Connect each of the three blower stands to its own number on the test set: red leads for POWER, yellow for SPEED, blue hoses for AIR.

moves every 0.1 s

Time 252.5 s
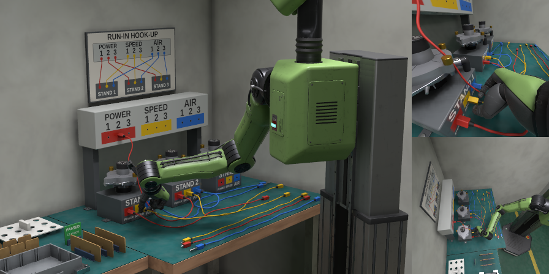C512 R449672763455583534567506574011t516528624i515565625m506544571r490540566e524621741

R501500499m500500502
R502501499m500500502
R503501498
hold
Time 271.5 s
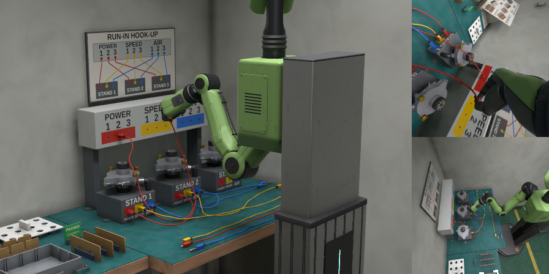C512 R465601797479550584409520465000t515537624i516558625m507545563r490543556e524627737

B500500551
B500500537
B500500520
R501499500
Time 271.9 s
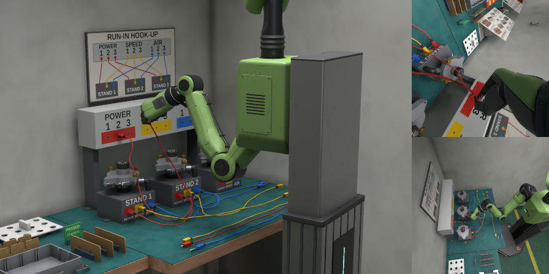C512 R451601785469550581413520454000t515537624i516558625m507545563r490543556e517627733

R501499501
hold
hold
hold
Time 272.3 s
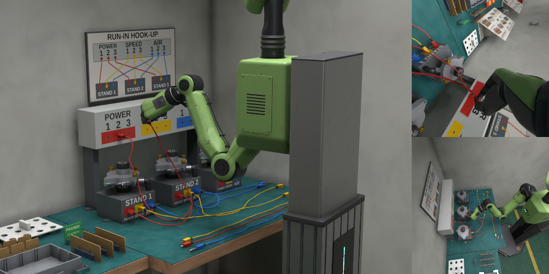C512 R451601786470550581413520455000t515537624i516558625m507545563r490543556e517627733

hold
hold
R496503498499499499500
R490507496499497497500
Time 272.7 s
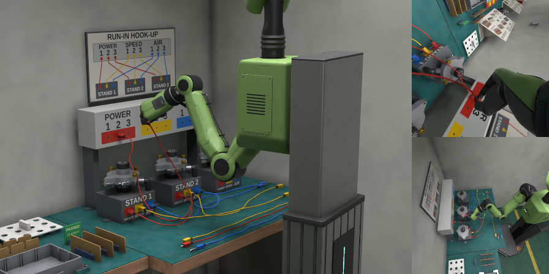C512 R450602785469551580414521454000t515537624i516558625m507545563r490543556e516627733

R485510495499494492500
R481512494499491487500
R476514495499488483500
R472516496498486480500
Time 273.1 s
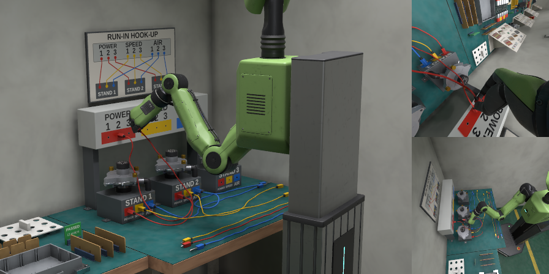C512 R441608783469559575429538441000t515537624i516558625m507545563r490543556e510622734

R470515499496486478500
R471513502495488478500
R472511506495493482500
R474509509495499488500
